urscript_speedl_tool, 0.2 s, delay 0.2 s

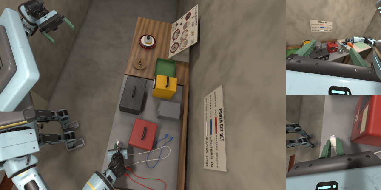R -46 1032 66, -6 81 58, 99 -1 11, 17. L -329 621 565, 75 8 -65, -66 6 -75, 110. Base. Camera 1912, 10 92 38, 99 -11 0

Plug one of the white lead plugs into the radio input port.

speedl(in_tool([0.041, 0.001, 0.014, -0.40, 0.00, 0.57]), a=5) # right
rq_move(255) # right
speedl(in_tool([0.000, 0.000, 0.000, 0.00, 0.00, 0.00]), a=5) # left
rq_move(0) # left
set_base([0.000, 0.000, 0.00])
